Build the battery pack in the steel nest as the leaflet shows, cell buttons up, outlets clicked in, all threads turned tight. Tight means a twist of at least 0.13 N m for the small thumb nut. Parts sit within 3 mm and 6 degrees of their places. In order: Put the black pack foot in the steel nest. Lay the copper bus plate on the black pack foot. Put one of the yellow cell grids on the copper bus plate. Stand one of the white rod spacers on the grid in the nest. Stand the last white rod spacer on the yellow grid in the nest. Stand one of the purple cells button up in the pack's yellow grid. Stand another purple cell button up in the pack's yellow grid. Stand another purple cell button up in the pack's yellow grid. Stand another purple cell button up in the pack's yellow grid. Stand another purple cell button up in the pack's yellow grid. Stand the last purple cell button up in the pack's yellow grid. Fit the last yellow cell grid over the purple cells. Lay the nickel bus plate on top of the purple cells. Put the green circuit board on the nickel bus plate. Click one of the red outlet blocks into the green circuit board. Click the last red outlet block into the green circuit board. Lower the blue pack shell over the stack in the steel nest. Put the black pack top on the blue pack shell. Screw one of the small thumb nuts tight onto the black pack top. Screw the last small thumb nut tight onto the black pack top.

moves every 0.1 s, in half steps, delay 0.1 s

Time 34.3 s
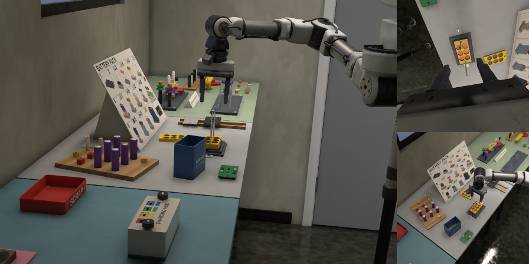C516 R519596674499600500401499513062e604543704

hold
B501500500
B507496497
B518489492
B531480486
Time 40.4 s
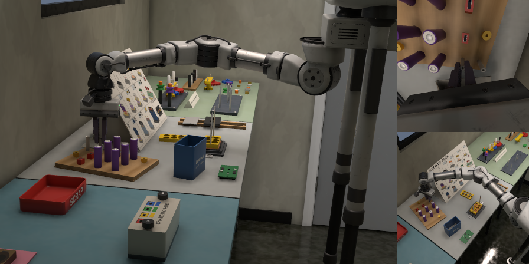C516 R435624647500600500400500502009e512559693

R510436503
R525420505
R553412511500502500500
R581418519
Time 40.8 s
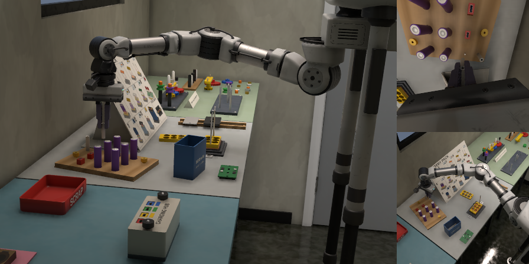C516 R438611648500600500400500502009e514553695

R600430526501504498500
R609440526501504498500
R615448527499506497500
R619454529
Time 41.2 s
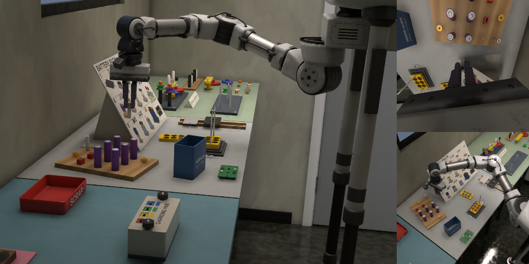C516 R458597653499600500400499505009e526542709

R621462530499504497500
R621466528501506498500e579490564
R621470528499506497500e575510562
R621476528499506497500e582510559
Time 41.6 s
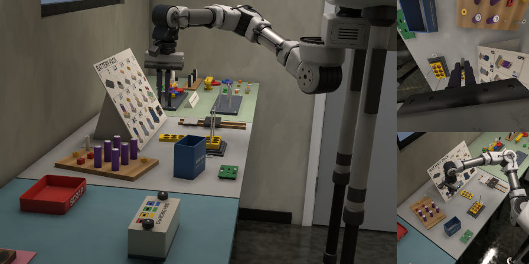C516 R483588659499600500400499509009e542536723

R623482529
R621488528501504498500
R606496524501504498500
R585508520499504497500
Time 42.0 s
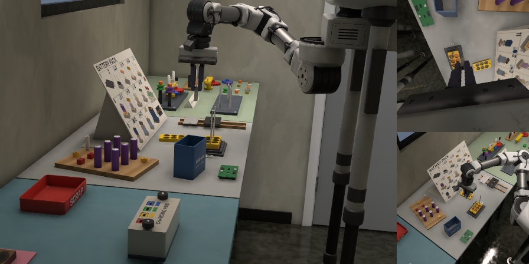C516 R507585664499600500401499512009e560537734

R557518513
R533524507498502499500
R514522503
R504518502
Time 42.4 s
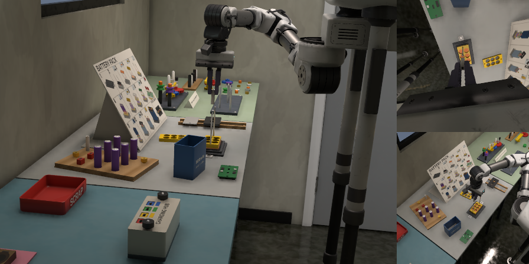C516 R518589667500600500401500514009e571539739

hold
hold
R500500500
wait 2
R496510498
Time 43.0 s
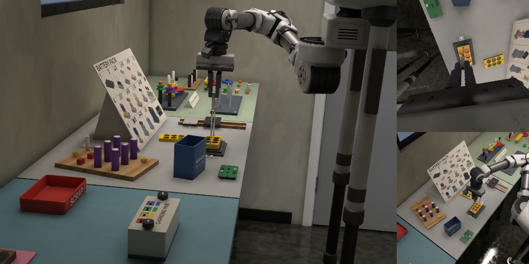C516 R518590667500600500401500514009e572541739

R495520497499500502500
R496528498
R498528499
R500528500
